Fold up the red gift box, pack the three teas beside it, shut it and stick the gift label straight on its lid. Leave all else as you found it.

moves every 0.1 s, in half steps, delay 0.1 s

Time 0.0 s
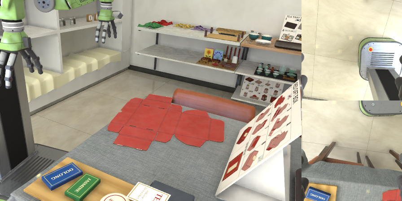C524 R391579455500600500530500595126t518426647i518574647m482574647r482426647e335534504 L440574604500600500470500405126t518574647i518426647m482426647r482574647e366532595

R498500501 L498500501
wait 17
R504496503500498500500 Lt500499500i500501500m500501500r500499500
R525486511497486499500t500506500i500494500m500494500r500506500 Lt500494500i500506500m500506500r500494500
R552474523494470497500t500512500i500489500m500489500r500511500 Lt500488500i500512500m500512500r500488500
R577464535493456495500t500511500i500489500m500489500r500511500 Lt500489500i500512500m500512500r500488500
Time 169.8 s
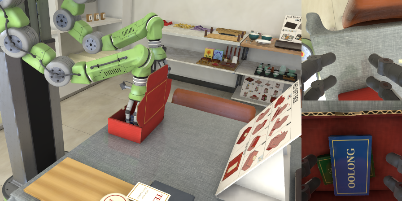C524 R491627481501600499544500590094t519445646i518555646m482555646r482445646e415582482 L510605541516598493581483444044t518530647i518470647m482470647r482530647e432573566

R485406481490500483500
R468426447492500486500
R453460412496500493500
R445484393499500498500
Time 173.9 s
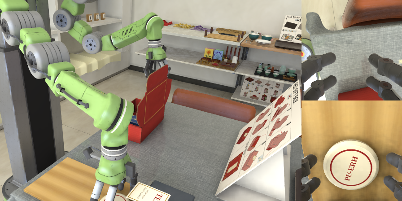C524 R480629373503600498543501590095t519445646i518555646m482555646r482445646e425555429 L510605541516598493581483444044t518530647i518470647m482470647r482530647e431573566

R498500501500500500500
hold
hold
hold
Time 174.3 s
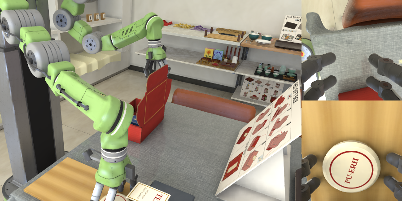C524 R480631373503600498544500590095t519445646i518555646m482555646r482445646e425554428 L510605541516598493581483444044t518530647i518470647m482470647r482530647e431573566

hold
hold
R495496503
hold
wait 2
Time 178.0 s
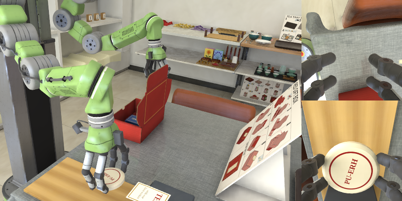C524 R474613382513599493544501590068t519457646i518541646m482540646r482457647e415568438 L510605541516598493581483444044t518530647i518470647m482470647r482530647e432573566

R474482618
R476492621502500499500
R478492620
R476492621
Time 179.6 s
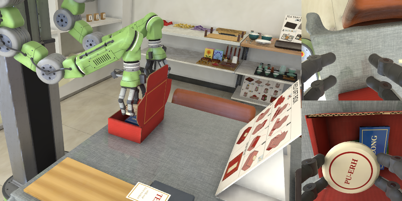C524 R487611473509599494544501590068t519457646i518541646m482540646r482457647e410579480 L510605541516598493581483444044t518530647i518470647m482470647r482530647e432573566

R522500547
R510500526
hold
hold
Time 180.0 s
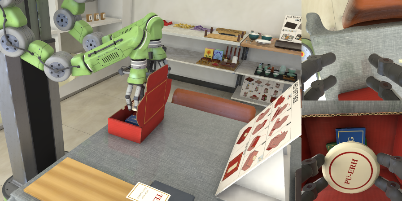C524 R491611482507600495544501590068t519457646i518541646m482540646r482457647e415578483 L510605541516598493581483444044t518530647i518470647m482470647r482530647e432573566

hold
hold
R500498500
R500512500503500505500
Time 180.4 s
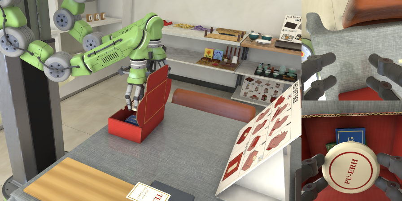C524 R491611481508600495544501590068t519457646i518541646m482540646r482457647e415578483 L510605541516598493581483444044t518530647i518470647m482470647r482530647e432573566

R500536500507500512500
R499554498507500512500
R499554498502500503500
R497544499e491530500
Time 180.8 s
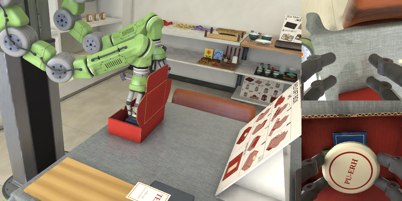C524 R491619481501600499544501590068t519457646i518541646m482540646r482457647e417578482 L510605541516598493581483444044t518530647i518470647m482470647r482530647e432573566

R496532500500500496500
R496520500
hold
R498502501499500498500
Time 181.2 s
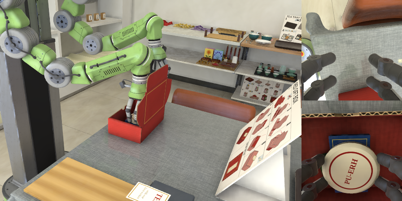C524 R491626481503600498544500590068t519457646i518541646m482540646r482457647e415583482 L510605541516598492581482444044t518530647i518470647m482470647r482530647e432574566

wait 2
Rt499515498i501477496m501478496r501524497
Rt500506499i500490499m500491499r500510499
Rt500499500i500501500m500501500r500499500
Rt500499500r500499500
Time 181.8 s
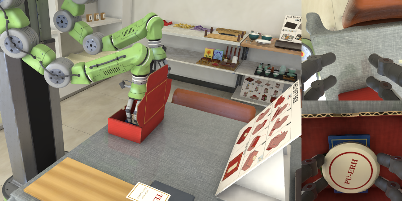C524 R491626481503600498544500590069t519456646i518541646m482540646r482457647e415583482 L510605541516598493581483444044t518530647i518470647m482470647r482530647e432574566

Rt500499500i500502500m500501500r500499500
Rt500498500i500502500m500502500r500498500
Rt500496500i500505500m500505500r500496500
Rt500491500i500509500m500511500r500491500
Rt500494500m500509500r500494500
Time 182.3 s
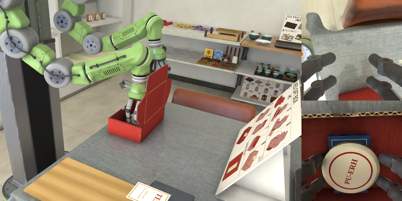C524 R491626481503600498544500590078t519452646i518546647m482545646r482453647e415583482 L510605541516598493581483444044t518530647i518470647m482470647r482530647e432574566

Rt500497500i500505500
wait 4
R497498499
R497484499501500502500
R497468499502500503500
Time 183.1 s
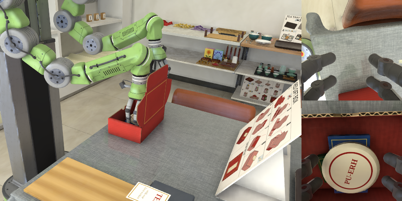C524 R491626481503600498544500590089t519447646i518552647m482552646r482448647e415584482 L510605541516598493581483444044t518530647i518470647m482470647r482530647e432574566

R497450499501500502500
R496438500498500497500
R493434504494500490500
R491438505490500483500
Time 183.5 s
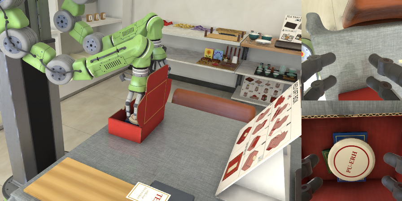C524 R491616481503600498544500590089t519447646i518552647m482552646r482448647e416580482 L510605541516598493581483444044t518530647i518470647m482470647r482530647e432574566

R492458502492500486500
R496482500496500493500e489492501 Le502502499
hold
hold
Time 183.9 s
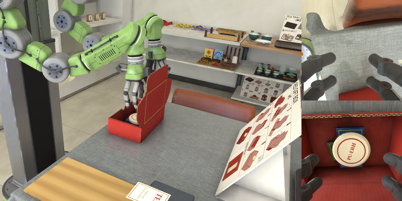C524 R490608482513599493544500590089t519447646i518552647m482552646r482448647e413579483 L510605541516598493581483444044t518530647i518470647m482470647r482530647e432574566

hold
B494500505
B483499514
B477499519
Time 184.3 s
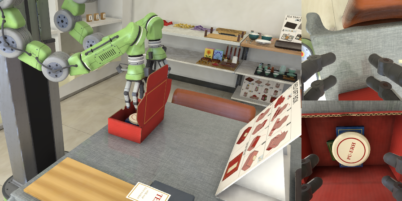C524 R490608482512599494543500590089t519447646i518552647m482552646r482448647e412578484 L510605542516598493581483444044t518530647i518470647m482470647r482530647e431574566

B482500515
hold
hold
hold
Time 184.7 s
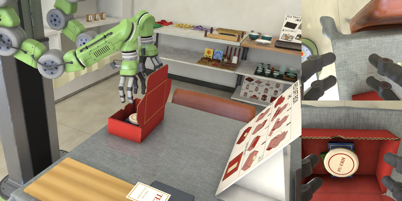C524 R484607491514599493540501592089t519447646i518552647m482552646r482448647e408578489 L501604552517598493583482448044t518530647i518470647m482470647r482530647e424574571

hold
hold
hold
hold
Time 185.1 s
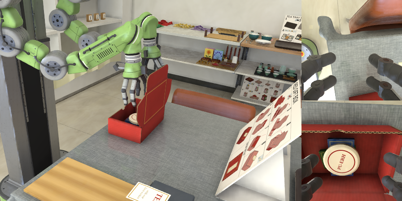C524 R487608490512599494540500592089t519447646i518552647m482552646r482448647e408578488 L504605550516599493583483447044t518530647i518470647m482470647r482530647e424574571

hold
hold
hold
R483494470497484499500t500506500i500497500m500497500r500503500 L510494485500496500500t500497500i500503500m500503500r500497500
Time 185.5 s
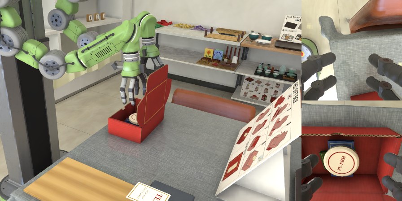C524 R486608490513599494540501592089t519447646i518552647m482552646r482448647e408578488 L503605550516598493583483448044t518530647i518470647m482470647r482530647e424574571

R466488439493468499500t500512500i500492500m500491500r500508500 L519486473498494501500t500495500i500505500m500505500r500495500
R453484412491456500500t500514500i500488500m500487500r500512500 L528482459498492501500t500495500i500505500r500495500
R448484396489448501500t500508500i500488500m500487500r500512500 L534482451498488501500t500495500i500505500m500505500r500495500
R446484388489444501500t500504500i500488500m500488500r500512500 L543480446498486501500t500492498i500512497m500512497r500488497
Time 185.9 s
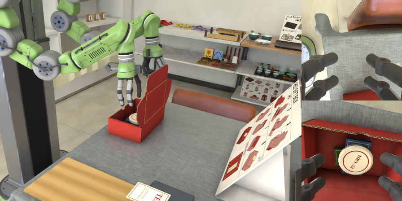C524 R481606479514599493522504598072t519458646i518546647m482545646r482454647e402578485 L507603545516599493585483451036t518526647i518474647m482474646r482526647e430573569

R446484388489444501500t500502500i500488500m500488500r500512500 L547478444497486499500t500498500i500502500m500502500r500498500
R445484391488444502500t500508500i500488500m500488500r500512500 L544478443496488500500
R450482391488442502500t500512500i500488500m500489500r500512500 L541478447496488500500
R470478390487436505500t500512500i500495500m500495500r500505500 L539480451497488499500
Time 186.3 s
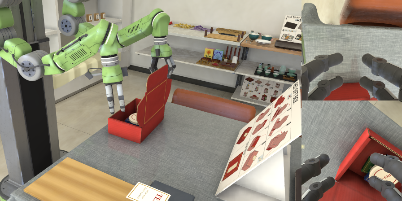C524 R470603456517598492481511598052t519463647i518531647m482531646r482468647e393576479 L517599534515599493590484460027t518522646i518479646m482479646r482521646e442569563

R498476395487432505500t500505500i500495500m500495500r500505500 L536482454497488499500
R539474414488432507500t500505500 L533486456497492499500
R569474436489438509500t500506498i500489497m500490497r500511497 L529488461497494499500
R579476458491452508500t500502500i500499500m500499500r500501500e575442462 L522492465e516496488
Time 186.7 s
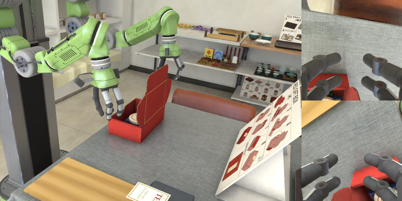C524 R469598435517598493438516577034t519474647i518524647m482524646r482476647e397570471 L525596524515599493593484467029t518523647i518477647m482477646r482522646e451565557

R573482475493464504500t500505499i500492498m500493498r500508498 L517494470499496498500
R558488493496480500500t500499501i500504501m500504501r500496501 L510494474
R544492505497492499500m500503501 L504496479
R525494507 L503496489
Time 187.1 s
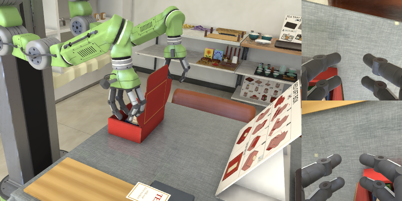C524 R485595429514599493419516556023t519479646i518518645m482518645r482482645e410560465 L529595517515599493594484470029t518523647i518477647m482477646r482522646e456563552

L501498497
R499500503
hold
hold
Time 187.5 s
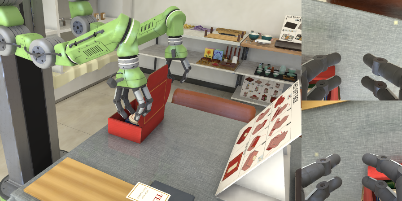C524 R488595429515599493419516556029t519477646i518523646m482522646r482477646e413559465 L530595515515599493594483470029t518523647i518477647m482477646r482522646e456563552

hold
R500498500500498500500 L497498502
R500500500 L495498503
hold
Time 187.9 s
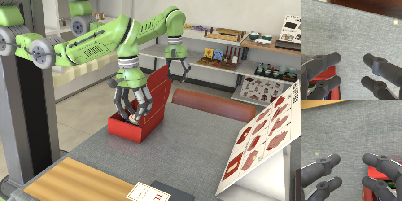C524 R488595429515599493418516555029t519477646i518523646m482522646r482477646e413559465 L530595515515599493594483470029t518523647i518477647m482477646r482522646e456563552

hold
hold
R492496514498502497500 L485498494499500498500
R489494529499502494500 L472498486498500497500
R499494547500502496500 L464498468499498498500
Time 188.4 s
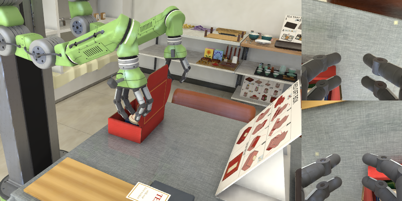C524 R488595430516598492419517555029t519477646i518523646m482522646r482477646e412560465 L529595515516598493594483470029t518523647i518477647m482477646r482522646e455563552

R516496557500504500500 L468496451498496501500
R528498558501506502500 L472498442499494503500
R532500553504510503500 L478500444499490503500
R525498544505522502500 L481500453497478504500
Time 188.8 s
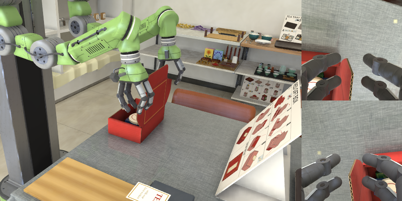C524 R489594439517598491420519557029t519477646i518523646m482522646r482477646e412561470 L523594507517598492594482472029t518523647i518477647m482477646r482522646e452564548

R515498535509538500500 L481498467495462507500
R501498522510554497500 L482496485492446507500
R491496512511566496500 L484496500490434506500
R486496508511568496500 L485496506489430504500
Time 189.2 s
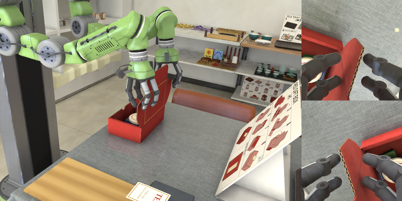C524 R494594448515599493438515577029t519477646i518523646m482522646r482477646e416561472 L519594498514599494599486498029t518523647i518477647m482477646r482522646e453564544

R485496511510566494500 L485496506491432505500
R486496512509566495500 L481496504491434505500
R486496517510568497500t500501500 L479496500490434506500
R488496520511568496500t500502500 L477496497490432506500
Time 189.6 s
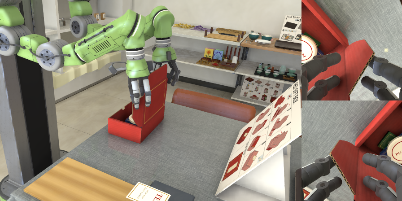C524 R492594450515599493482510598031t519475647i518523646m482524647r482477646e414564473 L516594499514599493588490546031t518524647i518477647m482475647r482522646e451567545

R491494521510566494500e497504506 L475494493490434503500m500503499
R495494524509558495500t500503499e496500509 L476494490490442503500t501497499
R496496525508550493500t500504499m500499500e497504511 L479496487489450501500
R500498525506538494500e499506510 L482496485494462501500
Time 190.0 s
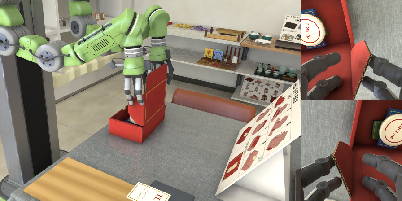C524 R490593454515599493528503596032t518475647i518523646m482522646r482477646e413565475 L511593498515599493558497581031t518525647i518477647m482478646r482522646e449569544

R503498521503526498500t500504499e504500507 L485496486496476500500t501497499m500499501
R502496512502512499500 L490496490498488501500m500498501
Rm500503501 L495498496498496501500t500496499m500497501
hold
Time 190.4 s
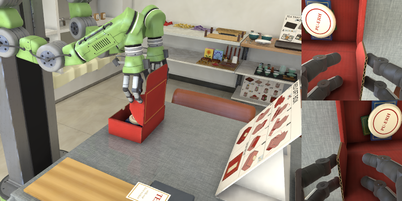C524 R491593458516598492547500588030t518476647i518523646m482521646r482477646e413566476 L509593495516598493541500591031t519524647i518477647m482479646r482522646e448571543

Lm500497501
Rt501504499m500503500 Lm500497501
R497500502t500502499i500496500m500495500r500504500 L497500502t500499500i500505500m500504500r500495500
R497502502500498500500t500501500 L497502502500502500500t499500500m500505500
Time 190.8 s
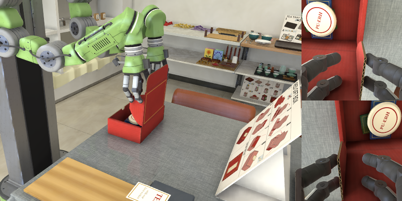C524 R491593458516598492547499588030t518477647i518523646m482522647r482477646e413566476 L509593495516598492541501591030t519523647i518477647m482478647r482522646e448571543

R496502500r500504500 L496504505i500505500m500505500
R495502498499502498500i500496501m500494500r500499500 L498502505499498498500i500505500m500505500r500501500
R496502497500506496500t500501500i500496501m500494500 L500502504498494497500t501499500i500505500m500506500r500501500e497504504
R498502497501508497500i500496500m500494500 L500500504499492498500i500505500m500506500e497500504
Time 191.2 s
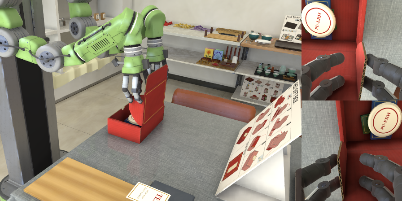C524 R490593458516598492547499589027t518476647i518519646m482518647r482479647e412567476 L508594496516598492541501591026t518524647i518483647m482483647r482520647e448571544

R498500497502508499500i500494500m500494500 L500500504497492499500i500505500m500506500e499496503
R498498497502506499500i500494499m500493499 L502498503498494501500i500505500m500506500
R497498495500506500500i500495500m500493499 L500498504498494501500i500505500m500506500
R495500496500508500500i500495500m500493499 L500498504498492501500i500505500m500507500
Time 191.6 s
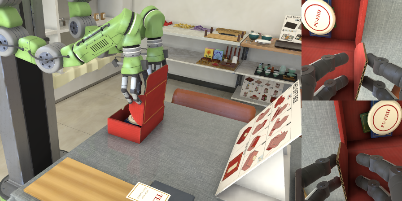C524 R490593457517598492551498586021t518476647i518513647m482512647r482477647e412567476 L509594496517598492536502593020t519524647i518488647m482488647r482521647e447571544

R496498497i500495500m500494499 Li500505500m500506499
R497498499502504499500i500495500 Lt500496499i500503499m500505498r500496499
Rt500504499i500497499m500497499r500504499 Lt500490497i500511494m500512493r500486495
Rt500511496i500489494m500489494r500513496 L498498501500498500500t500483494i500519489m500520488r500478491
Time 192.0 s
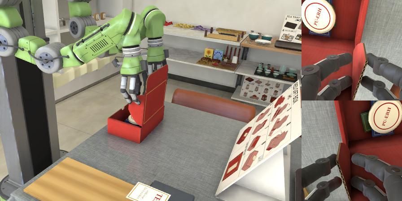C524 R490593456517598492554498584015t518476647i518507647m482505646r482477647e412567476 L509594497517598491533503594014t519524647i518494647m482495647r482521647e447571545

Rt500517494i500481489m500481489r500522492 Lt500483493i500520488m500521487r500478490e497494504
Rt500517493i500480488m500478487r500522491 Lt500488495i500512493m500521488r500483493
Rt500514495i500486492m500477487 Lr500485493
Ri500487493
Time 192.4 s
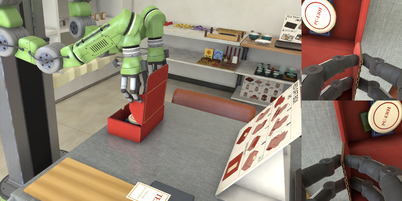C524 R490594456517598492554497584000t518483645i518497641m482503645r482489643e412567476 L509594497517598492533502594000t519517645i518503641m482497645r482511644e447571545

hold
hold
R498498501499508498500 L497498502499490498500
R497500504498518497500 L496498500500478496500
R491502508495520491500 L488502502497478490500e481512506
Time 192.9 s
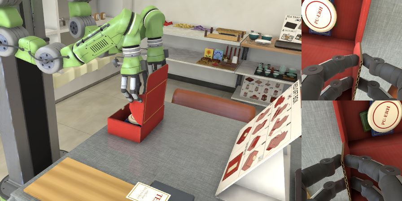C524 R490593456518598491557497582000t518483645i518497642m482502645r482489643e412568476 L509594497518598492529503596000t519517645i518503641m482497645r482511644e447571545

R480506509490512483500m500479488e488516507 L480506509492486482500m500519489e462530522
R467512514484504472500 L469512518486494471500
R456518520480502461500 L458518524481498462500
R450526521478502453500 L455526525477498455500
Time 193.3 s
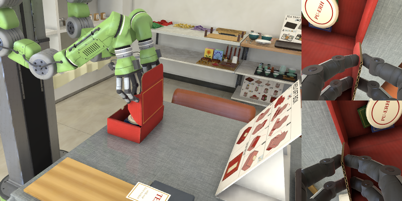C524 R486595459531593482561495579000t518483645i518497642m482503645r482489643e404575479 L505596498534593487523506597000t519517645i518503641m482497645r482511644e439578549

R452534520476504449500 L455534525474498450500
R456540520476504449500 L460538523474496450500
R463542516477502451500 L465540520475496452500t500490496i500512492
R470536512481502458500 L472536516477498460500
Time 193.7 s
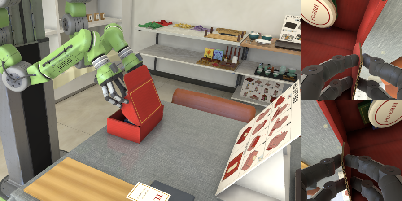C524 R478600462558576469559488580000t518483645i518497642m482503645r482489643e376591485 L498600502560576474526513596000t519517645i518503641m482497645r482510644e418594568

R478530510486502467500 L480530514482498469500
R488520507493502479500 L489520509487498482500
L496510505493498492500
R497504499
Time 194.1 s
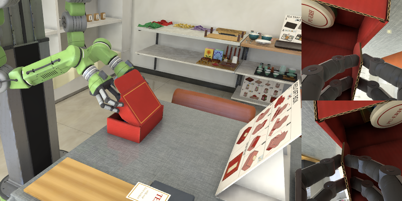C524 R474605464573556461555484582000t518483645i518497642m482503645r482489643e356594484 L494606504576556466529518594000t518517645i518503641m482497645r482510644e405596584

hold
Rt501512496i500487492m500479488
Rt500506498i500494496m500490495r500507497
Rt499500500i500500501m500500501r500500501
Rt500499500i500501500m500501500r500499500
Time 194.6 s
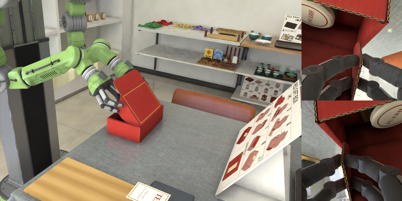C524 R474605464574556461555484582000t518483646i518497642m482503646r482489644e355594484 L494606504576555466529518594000t518517645i518503641m482497645r482510644e404596585

Rt500499500i500502500m500501500r500498500
Rt501499500i500502500m500501499r500498500
Rt500498499i500504500m500502499r500496500
Rt501492499i500515502m500512499r500492501
